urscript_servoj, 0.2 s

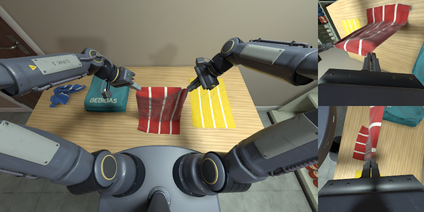R joints 0 13 1 108 10 60 -109, 406 -146 1110, -1 48 -88, 96 24 12, 2. L joints 10 11 17 116 -164 -44 -18, 406 97 1114, 15 -58 -80, 25 81 -53, 2. Torso joints 594. Base. Head 0 60. Camera 39 0 1590, 49 0 -87, 0 -100 0
servoj([-0.0012, 0.2294, 0.0205, 1.8782, 0.1743, 1.0413, -1.9098]) # right
rq_move(249) # right
servoj([0.1801, 0.1866, 0.3004, 2.0242, -2.8584, -0.7743, -0.3156]) # left
rq_move(251) # left
set_torso([0.594])
set_base([0.000, 0.000, 0.0000])
set_head([-0.0016, 1.0520])

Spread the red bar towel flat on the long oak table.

servoj([0.0078, 0.3228, 0.0110, 1.8317, 0.1595, 0.9887, -1.9135]) # right
rq_move(255) # right
servoj([0.1675, 0.2959, 0.2657, 1.9816, -2.8551, -0.7086, -0.3467]) # left
rq_move(255) # left
set_head([-0.0004, 1.0520])
